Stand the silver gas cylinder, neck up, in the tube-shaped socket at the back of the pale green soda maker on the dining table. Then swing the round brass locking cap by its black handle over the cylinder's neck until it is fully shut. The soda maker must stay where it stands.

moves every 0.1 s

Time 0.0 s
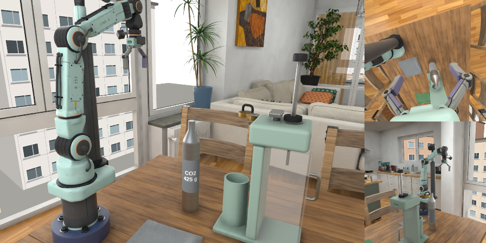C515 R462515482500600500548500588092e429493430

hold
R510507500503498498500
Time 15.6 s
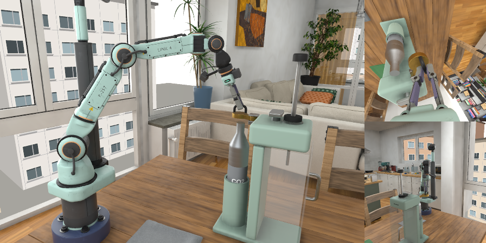C515 R548539453543590505529481594008e462503434

R492499492488476501500
R492499491488476501500
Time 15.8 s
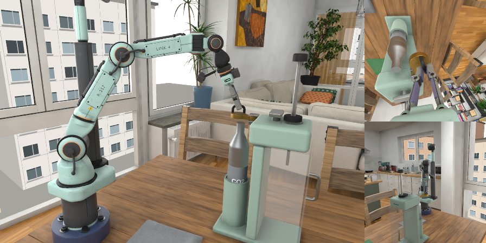C515 R547539452541591505516488598008e461502434

R493499491488476502500
R493499490488475502500
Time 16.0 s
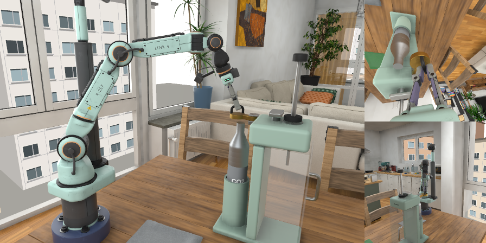C515 R546539450540592504503494600008e460502433

R494499490489475502500
R494499489489475502500
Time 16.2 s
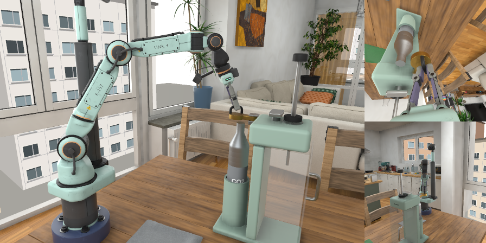C515 R545539449538592504489500599008e460501433

R495499489489475502500
R496499488489475502500
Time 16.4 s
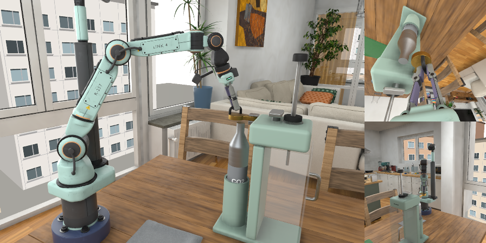C515 R544539447537593504476506597008e459501433

R497499488489476502500
R498499487490476502500
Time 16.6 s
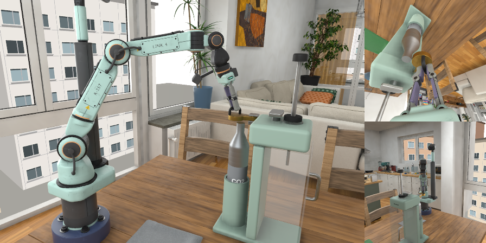C515 R543539445535594503463511592008e459501432

R499499487490476503500
R499499487490475503500
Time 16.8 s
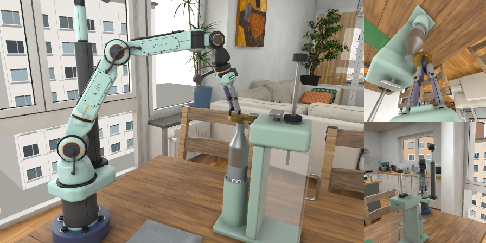C515 R543539444534594503454514588008e460501432

R500499486490475503500
R501499486491475503500
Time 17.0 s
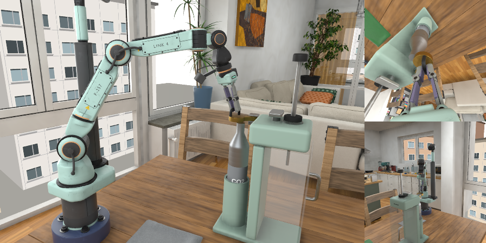C515 R543539441532595502439518577008e460502431

R503499486491475503500
R504499487491475503500
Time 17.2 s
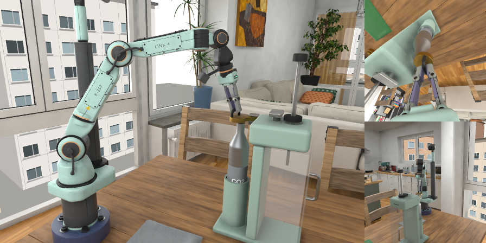C515 R543539439530595502429520567008e462502430

R505499487491475503500
R505499488492477503500
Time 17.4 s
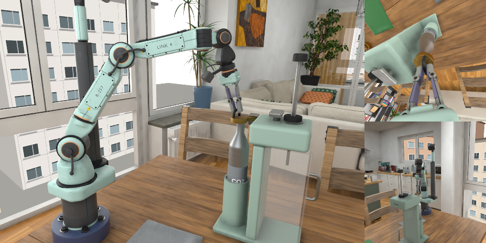C515 R543539437528596502420522556008e464503429

R504499491494484502500
R503499495497491501500
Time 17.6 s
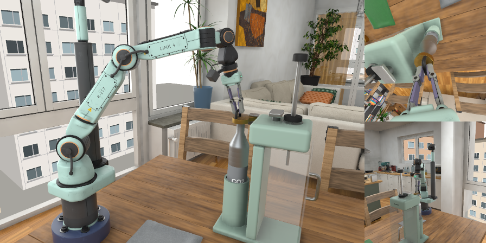C515 R544539435526597501414522545008e466505428

hold
hold
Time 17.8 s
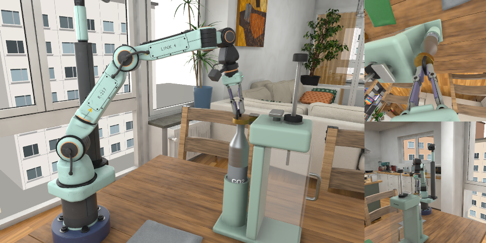C515 R544539435525597501412522542008e466505428

hold
hold
R501499500500500499509
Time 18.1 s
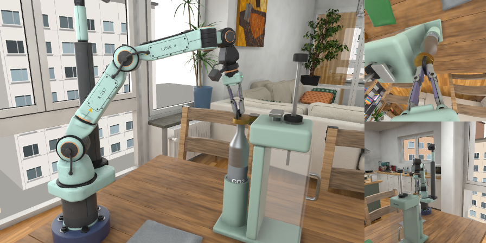C515 R544539435525597501412522542007e466505428

hold
hold
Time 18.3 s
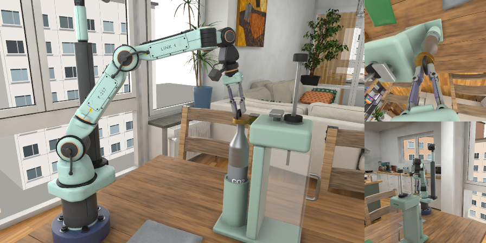C515 R544539435526597501412523542016e466505428

R500500500
R497495500
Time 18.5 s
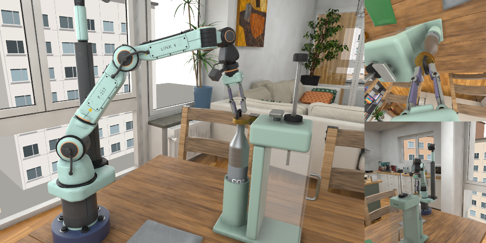C515 R545539435526597501412523542017e466505428

R493484500
R484472499500500500540
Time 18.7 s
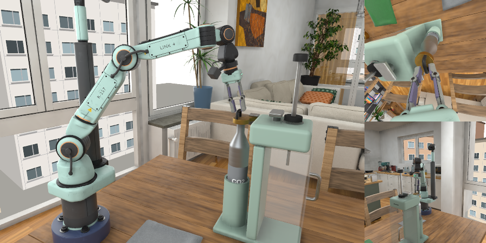C515 R543537435526597501412523542019e466505428

R472462498500500500540
R462462497500500500540
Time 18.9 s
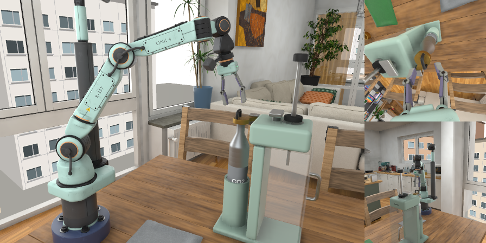C515 R541532435526596501412523542041e464503427

R456467496500501501540
R461478497500500501536
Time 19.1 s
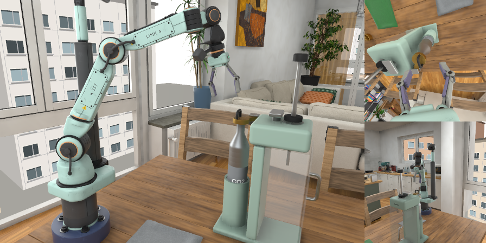C515 R532525434526597501412523543066e458500426

R474488498
R488495499
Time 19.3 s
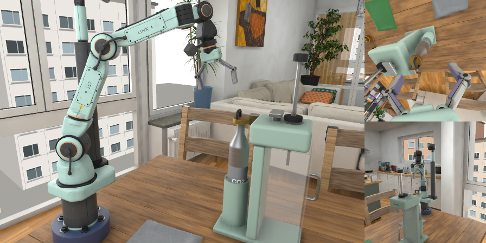C515 R528523434526597501412523542092e453498426

hold
hold
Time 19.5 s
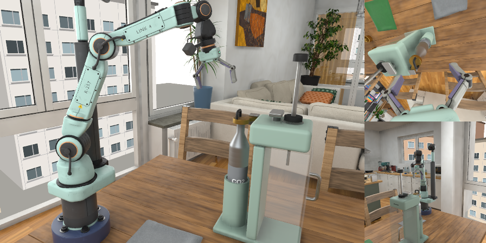C515 R527523434526597501412523542092e452497426

hold
hold
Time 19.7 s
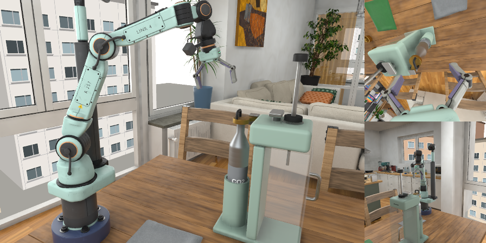C515 R528523434526597501412523542092e452497426

hold
hold
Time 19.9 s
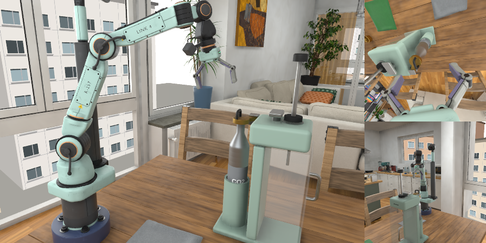C515 R528523434526597501412523542092e452497426

hold
hold
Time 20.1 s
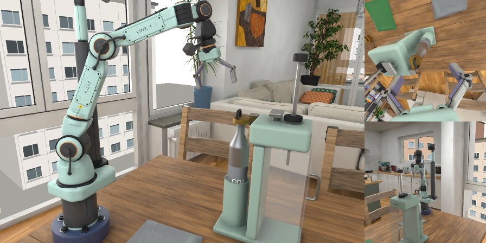C515 R528523434526597501412523542092e452497426

done
